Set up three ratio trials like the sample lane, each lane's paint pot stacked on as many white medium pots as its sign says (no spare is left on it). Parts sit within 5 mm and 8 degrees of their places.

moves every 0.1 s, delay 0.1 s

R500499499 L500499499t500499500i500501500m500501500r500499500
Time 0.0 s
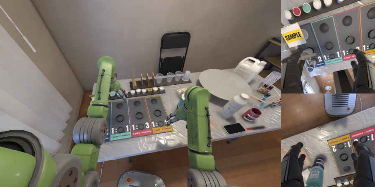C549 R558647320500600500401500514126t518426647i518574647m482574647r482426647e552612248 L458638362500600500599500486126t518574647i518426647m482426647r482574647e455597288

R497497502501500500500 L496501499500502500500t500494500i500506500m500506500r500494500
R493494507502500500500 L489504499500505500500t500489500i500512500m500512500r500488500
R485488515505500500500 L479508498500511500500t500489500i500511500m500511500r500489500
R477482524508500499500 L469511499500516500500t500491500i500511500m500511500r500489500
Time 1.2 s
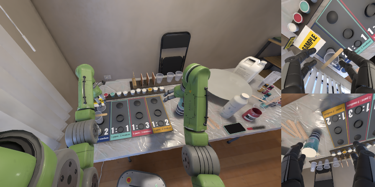C549 R556624349503595530401498514126t518426647i518574647m482574647r482426647e551609267 L426649362500600500573499431068t518546647i518462647m482462647r482538647e444604289

R512492508e504495503 L472519499500517500500t500492500
L481516499500513500500t500497499i500508499m500508499r500492499
L491510498501508501500t500486497i500524494m500524494r500476494
R501500498 L498505498501503501500t500499500i500502500m500502500r500498500
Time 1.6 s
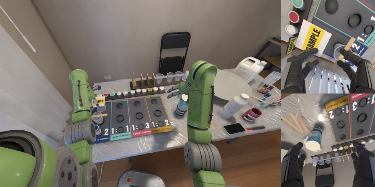C549 R561622353503594534401498514126t518426647i518574647m482574647r482426647e554609269 L415658362501600500555500416045t518534646i518473645m482473645r482527645e439611290

Lt500500501i500493501m500493501r500507501
Lt500503501
hold
L500499499
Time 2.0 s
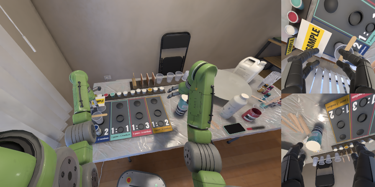C549 R561622353503594534401498514126t518426647i518574647m482574647r482426647e553609269 L415658362500600500555500416051t518534647i518467646m482467646r482533646e439611290

hold
R500499497 L500498498
hold
L501498498
hold
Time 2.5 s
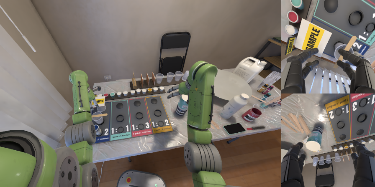C549 R561622352503594534401498514126t518426647i518574647m482574647r482426647e554609269 L415658362500600500555500416051t518534646i518467646m482467646r482533646e439611290

hold
L500499499
B501495502
B502487505
B503478508
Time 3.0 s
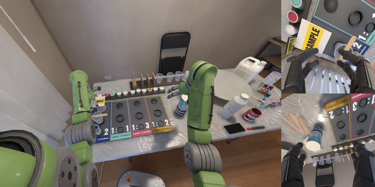C549 R561622352503594534401499514126t518426647i518574647m482574647r482426647e556609269 L416658361500600500555500416051t518534646i518467646m482467646r482533646e441611289

B505470511
B507461514
B508453517
B509447519
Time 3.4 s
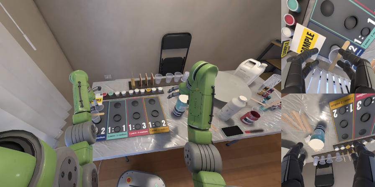C549 R561622353503594534401498514126t518426647i518574647m482574647r482426647e557609269 L416658362500600500555500416051t518534646i518467646m482467646r482533646e443611289

B510442521
B511437523
B512433524
B512430525
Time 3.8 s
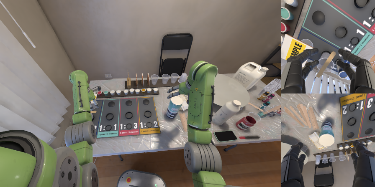C549 R561622353503594534401498514126t518426647i518574647m482574647r482426647e557609270 L416658362500600500555500416051t518534646i518467646m482467646r482533646e443611289

B513428526
B513428527
B513429526
B512430525
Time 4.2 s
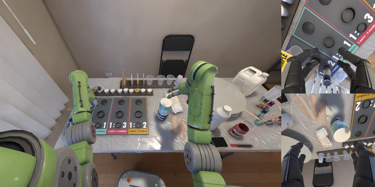C549 R560622353503594534401498514126t518426647i518574647m482574647r482426647e556609270 L415658362500600500555500416051t518534646i518467646m482467646r482533646e442611289

B512432525
B511436523
B510441522
B509447519
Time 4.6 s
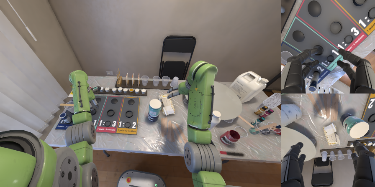C549 R560622353503594534401498514126t518426647i518574647m482574647r482426647e553609269 L415658362500600500555500416051t518534646i518467646m482467646r482533646e439611290

B508453517
B507460514
B505469512
B504478508
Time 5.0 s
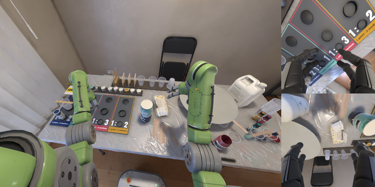C549 R560622352503594534401498514126t518426647i518574647m482574647r482426647e553609269 L415658361500600500555500416051t518534646i518467646m482467646r482533646e438611289

B502486505
B501494502
B504499501
B512501500
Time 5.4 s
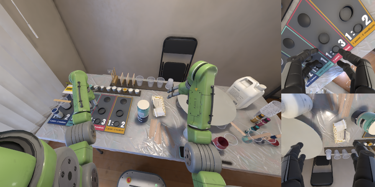C549 R560622352503594534401498514126t518426647i518574647m482574647r482426647e553609269 L415658361500600500555500416051t518534646i518467646m482467646r482533646e438611290

B521500500
B529500500
B537500500
B543500500
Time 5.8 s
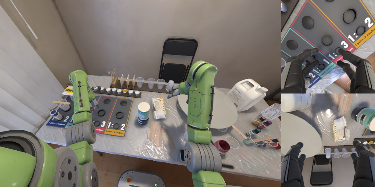C549 R561622353503594534401498514126t518426647i518574647m482574647r482426647e554609271 L416658362500600500555500416051t518534646i518467646m482467646r482533646e440611291

B548499500
B552500500
B556500500
B557500500
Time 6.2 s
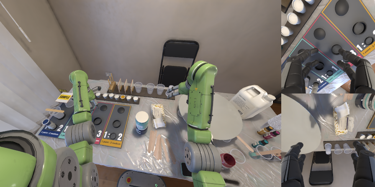C549 R561622353503594534401498514126t518426647i518574647m482574647r482426647e554609272 L415658362500600500555500416051t518534646i518467646m482467646r482533646e439611293

B558500500
B558500500
B556500500
B552500500
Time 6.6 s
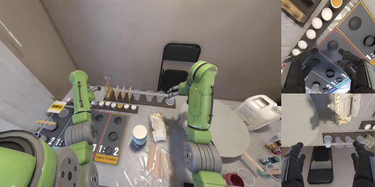C549 R561622352503594534401498514126t518426647i518574647m482574647r482426647e554609271 L415658361500600500555500416051t518534646i518467646m482467646r482533646e440611292

B548500500
B542500500
B536500500
B529500500
